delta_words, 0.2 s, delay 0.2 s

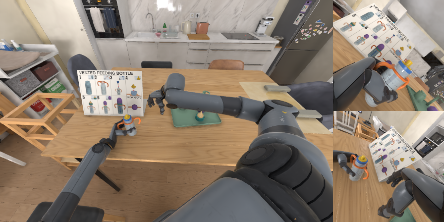R -54 451 477, -3 100 0, -69 -2 73, 68, tips 17 4 123, 27 89 125, 6 89 124, -13 40 66. L -208 551 439, 85 12 51, 51 0 -86, 45, tips 17 -15 124, 26 -76 124, 6 -77 124, -15 -78 121. Head -30 45. Camera 618, 0 70 71, 100 0 0

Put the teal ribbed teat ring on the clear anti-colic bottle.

R right 111 down 18 away 28 ccw 8 tipright 1 open 1t500500500i500500500m500500500r500500500 L right 0 tipaway 0 close 15t503462489i499522495m500512497r500505500 E500500
